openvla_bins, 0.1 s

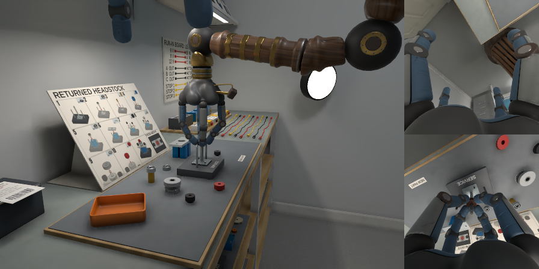R -1 14 855, 0 97 23, -100 1 -6, 21, tips 0 -21 179, 20 0 179, 0 20 179, -20 0 179. L -112 -102 231, 0 97 23, 14 -22 96, 195, tips 0 110 179, 110 0 179, 0 -110 179, -110 0 179. Base. Camera 322, 0 -97 -23

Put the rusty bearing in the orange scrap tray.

128 115 124 128 130 128 7 128 128 128 127 128 127 128 126 127 129 128 127 128 128 128 128 128 128 255 128 128 128 128 128 128 128 128 128 128 128 128 128 128 128
